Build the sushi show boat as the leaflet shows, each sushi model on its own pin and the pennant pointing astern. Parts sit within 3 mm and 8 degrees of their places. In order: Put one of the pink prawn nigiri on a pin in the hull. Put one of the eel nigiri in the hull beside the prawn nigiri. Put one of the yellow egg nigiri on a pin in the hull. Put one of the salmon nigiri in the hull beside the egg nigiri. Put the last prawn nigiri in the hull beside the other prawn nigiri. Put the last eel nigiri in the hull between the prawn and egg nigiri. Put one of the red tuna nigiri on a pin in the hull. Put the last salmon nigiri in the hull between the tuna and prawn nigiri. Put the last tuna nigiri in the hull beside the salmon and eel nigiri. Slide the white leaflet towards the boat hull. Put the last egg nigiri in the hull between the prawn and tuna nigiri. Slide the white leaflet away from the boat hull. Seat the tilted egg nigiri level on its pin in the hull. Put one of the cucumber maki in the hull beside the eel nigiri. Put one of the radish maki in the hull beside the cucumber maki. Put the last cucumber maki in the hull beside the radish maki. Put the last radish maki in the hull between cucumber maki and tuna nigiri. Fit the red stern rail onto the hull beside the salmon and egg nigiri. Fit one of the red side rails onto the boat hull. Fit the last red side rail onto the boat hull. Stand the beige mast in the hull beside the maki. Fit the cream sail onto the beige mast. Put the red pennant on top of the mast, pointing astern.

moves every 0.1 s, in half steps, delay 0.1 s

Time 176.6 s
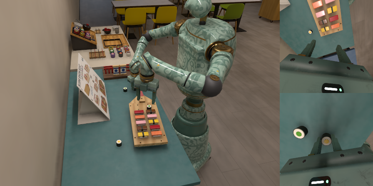C535 R493737598500600500578500562031e517647657 L509662458500600500592500460069e575619429

R545418478
R556416457
R557428438
R557442419e465492451
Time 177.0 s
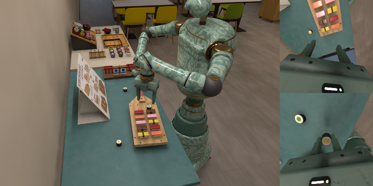C535 R502720592499600500578501562031e517641660 L509662458500600500592500460069e575619429

R554454408e459500430
R550468401e460510416
R546478395e464518403
R540490393e471520394
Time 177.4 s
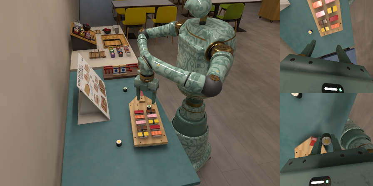C535 R514712573500600501578500562031e509641647 L509662458500600500592500460069e575619429

R535496389
R527506389
R519514388
R503526398497502501500
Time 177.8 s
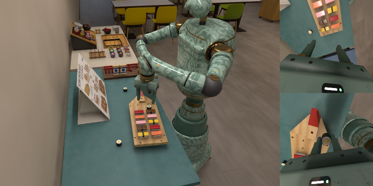C535 R520712550500600501578499562031e504645623 L509662458500600500592500460069e575619429

R488536412
R480538443
R481532475
R487520494
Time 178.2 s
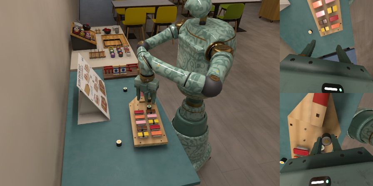C535 R518719534500600500579500561031e507650606 L509662458500600500592500460069e575619429

hold
hold
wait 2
R499502502
R500506500
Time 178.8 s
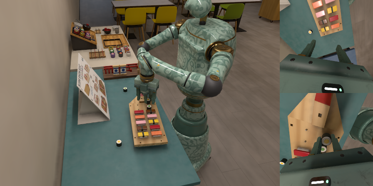C535 R517720534500600500579500561031e508651605 L509662458500600500592500460069e575619429

R500508500
R502510501
R501510503
R499510502
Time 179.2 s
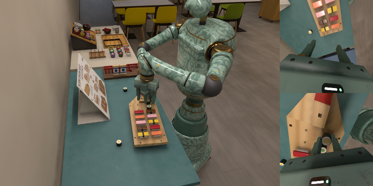C535 R517722534500600500579500561031e508652605 L509662458500600500592500460069e575619429

R500510500
R500510500
R502508501
R502506501
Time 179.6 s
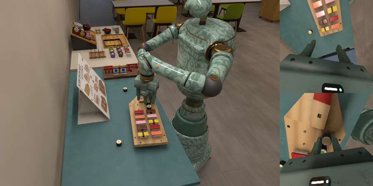C535 R517724534500600500579500561031e509654605 L509662458500600500592500460069e575619429

hold
hold
R500500500500500500510
R500496500500500500508
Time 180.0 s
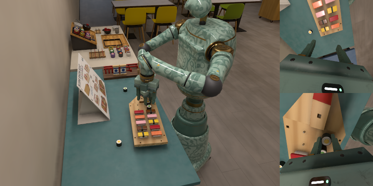C535 R517725534500600500579500561031e509654605 L509662458500600500592500460069e575619429

R500478500
R499456504
R481440526
R462436553500500500503
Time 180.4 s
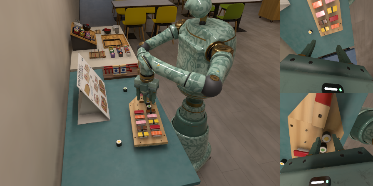C535 R516717536499600500579501562039e507649607 L509662458500600500592500460069e575619429

R446450577
R438468589
R434480595
R432488596500500500505
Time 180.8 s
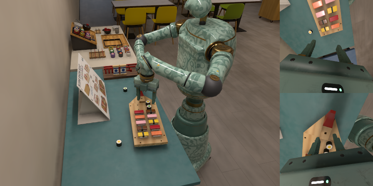C535 R505710551499600500579501562042e504643621 L509662458500600500592500460069e575619429

R434496595
R434502597501500498503
R432512596
R435520593
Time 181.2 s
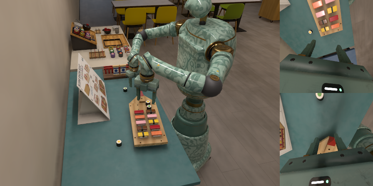C535 R488710573500600500579500562050e507639642 L509662458500600500592500460069e575619429

R437532593
R441544588
R452564573
R464576556
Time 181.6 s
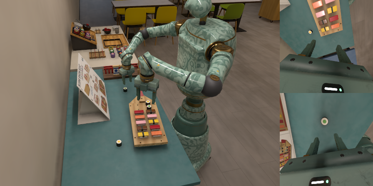C535 R476720591501600500579500562050e511641650 L509662458500600500592500460069e575619429

R480570531
R492554512501498503500
R499528502
Re499498497
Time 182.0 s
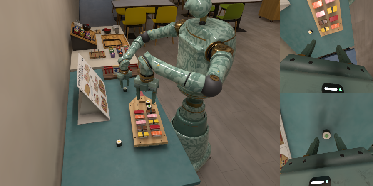C535 R473731595500600500578500562050e512646649 L509662458500600500592500460069e575619429

hold
hold
R502520501
R499540502
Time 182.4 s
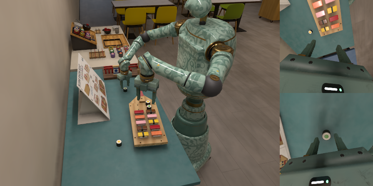C535 R473733595500600500578500562050e512646648 L509662458500600500592500460069e575619429

R499540502
R500524500
R503512499
hold
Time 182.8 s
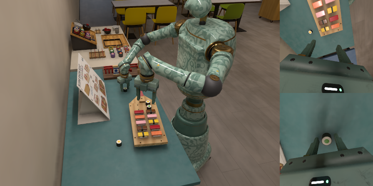C535 R472739595500600500578500562050e512649646 L509662458500600500592500460069e575619429

hold
R499498502500500500476
hold
hold
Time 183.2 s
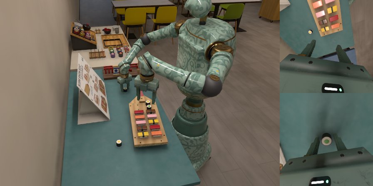C535 R472739595500600500578500562033e512650646 L509662458500600500592500460069e575619429

R502500501
hold
R502500501500500500495
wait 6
R501480496
R503454490
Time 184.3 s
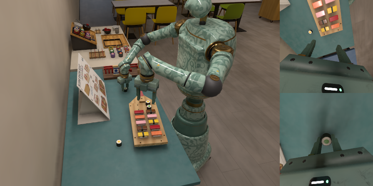C535 R473739595500600500578500562031e512650646 L509662458500600500592500460069e575619429

R512430468
R524422443
R532428420
R537440405
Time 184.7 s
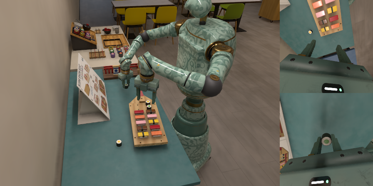C535 R477723584499600500578500562031e509643645 L509662458500600500592500460069e575619429

R541454396
R542464394498502499500
R545474391
R545482391
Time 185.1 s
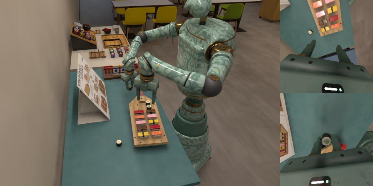C535 R485716565500600500579500562031e506642635 L509662458500600500592500460069e575619429

R545490391
R545496392
R543508396
R539520410500500500500
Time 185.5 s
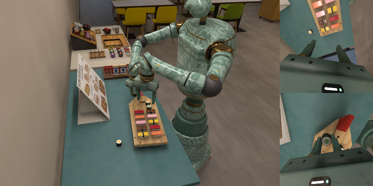C535 R495714542500600500579500562031e504644616 L509662458500600500592500460069e575619429

R526530439
R513534471
R505524491
hold
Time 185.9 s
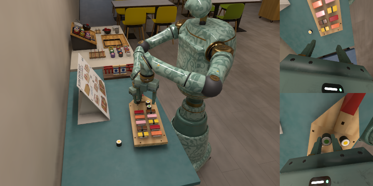C535 R500720531500600500579500562031e507648602 L509662458500600500592500460069e575619429

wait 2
R499500502
R499502502
R499506502
R500508500
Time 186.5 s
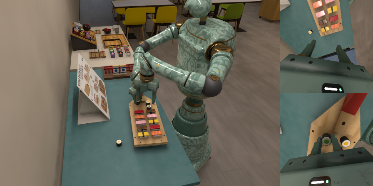C535 R499721531500600500579500562031e507649602 L509662458500600500592500460069e575619429

R502508501
R502508501
R499508502
R499510502
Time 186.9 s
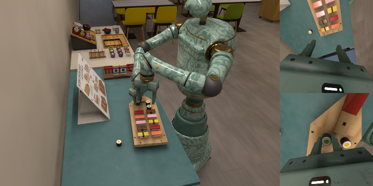C535 R499723531500600500579500562031e508650602 L509662458500600500592500460069e575619429

R500510500
R500510500
R502506501
hold
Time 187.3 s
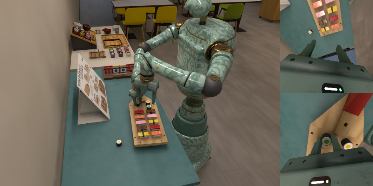C535 R499725531500600500579500562031e508651601 L509662458500600500592500460069e575619429

hold
R502502501500500500510 L484488497499504502495
R502498501500500500508 L464484495499510502490
R500476500 L435510492498518506500
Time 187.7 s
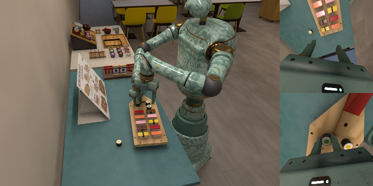C535 R499725531500600500579500562036e508651602 L508661458500600500591500459064e574619430

R499448504 L416548488497528510496
R500418515 L412580487496538511500
R502400532 L420596487494546513495
R506400561 L432604491491550516500
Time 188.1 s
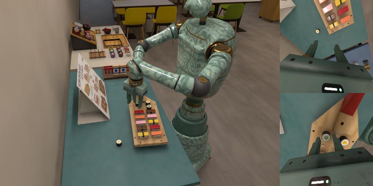C535 R499716532500600500579501562039e506646604 L492669456495600500582504443055e564626436

R509412585 L440610491490554518500
R512426602501500498500 L450614493488554519500
R513438611 L458618493486554519500
R514452616 L466620494486550517500
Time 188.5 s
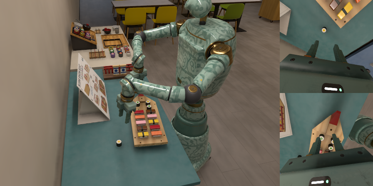C535 R501696551499600499579501562039e502633628 L478694454482598497551507414050e560644445

R514460620 L474622496487546515500
R513468624e535464620 L482620496488540513500
R513472624 L488612498488532511500
R515480626 L494592498491520508500
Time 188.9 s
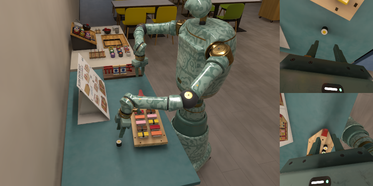C535 R503689573499600499579501562039e506628647 L473717453474596497524503403050e559653450

R515488626 L498564499494510505500
R515498626 L500534500
R513508617 L502510501499502502500
R511520590 L502500501
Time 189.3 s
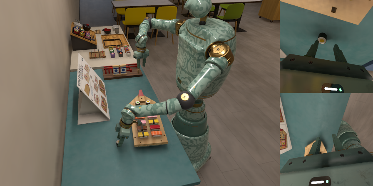C535 R505686602500600500579501562039e526623675 L472731453470595495515500401050e558658455

R507526557
R504520528
hold
hold
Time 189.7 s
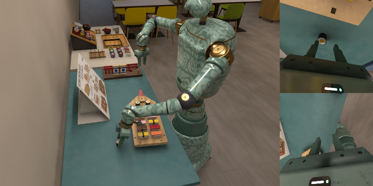C535 R506690612500600500579500562039e532623680 L472731453470595496514500401050e559658455

hold
hold
L499494502500490500500
L497488503500480500500
L496486505500466500500
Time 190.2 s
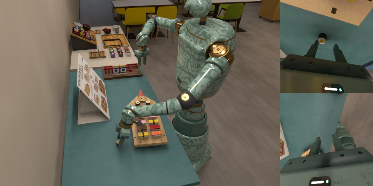C535 R506691613500600500579500562039e532623680 L472731453470595495517500401050e559658455

L497490510500456500500
L494494513500452500500
L494498513499454502500
L496506511499464502500
